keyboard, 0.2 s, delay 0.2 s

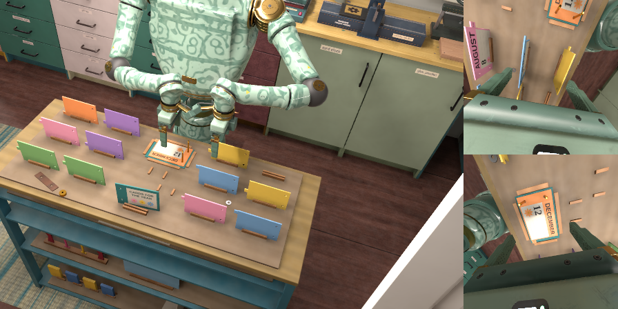R -120 1044 1099, 0 100 -1, -31 -1 -95, 110. L 56 977 1002, 1 100 0, 30 0 95, 110. Base. Camera 1166, 7 72 69, 100 -10 0

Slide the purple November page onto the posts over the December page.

R> a55 r1 s2 x40
